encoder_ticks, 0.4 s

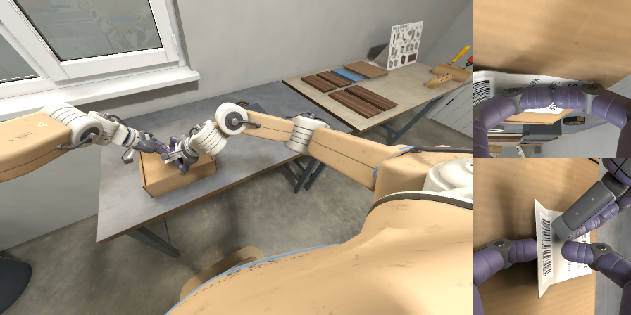R joints 64 16 -64 95 -55 -46 124, 518 -1 109, 58 45 -68, 76 -1 65, 17, tips 0 -18 130, 0 15 131. L joints 95 -1 -122 43 -29 32 -3, 582 8 81, 20 -54 -82, 94 34 1, 0, tips 0 8 124, 0 -7 125. Torso joints 432. Base. Head -27 50. Camera 95 -35 536, 57 -29 -77, -45 -89 0
2776,2230,1315,3126,1423,1527,3455,17,0,-18,130,0,15,131,3125,2038,654,2539,1719,2412,2014,0,0,8,124,0,-7,125,432,0,0,2048,1742,2617

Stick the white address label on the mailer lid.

2769,2232,1327,3187,1365,1494,3521,14,0,-16,128,0,15,130,3110,2037,652,2535,1723,2408,2011,11,0,14,130,0,-14,130,431,0,0,2048,1743,2617
